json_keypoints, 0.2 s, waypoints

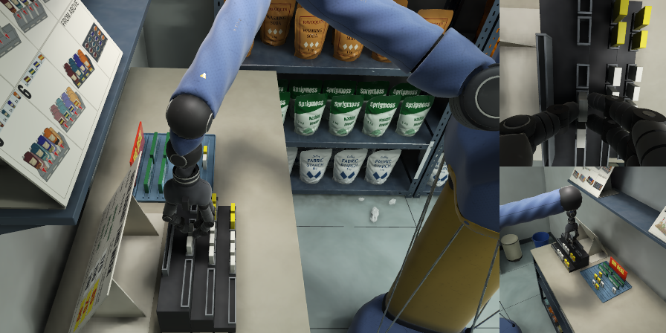R 353 -824 166, 1 0 -100, -32 95 0, 8, tips 0 -15 177, 15 15 178, -15 15 178. Base. Camera 947 -506 1037, -69 -20 -70, -32 95 5
{"arm": {"points": [352.6, -824.2, 286.4, 357.7, -836.8, 166.4, 349.0, -810.6, 166.5], "thumb": [0.0, -15.2, 176.5], "index": [15.2, 14.8, 178.4], "middle": [-15.2, 14.8, 178.5]}, "base": [0.0, 0.0, 0.000]}

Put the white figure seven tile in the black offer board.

{"arm": {"points": [353.1, -824.5, 286.2, 358.0, -837.2, 166.1, 349.4, -811.1, 166.2], "thumb": [0.0, -16.2, 176.5], "index": [15.2, 15.8, 178.4], "middle": [-15.2, 15.8, 178.5]}}
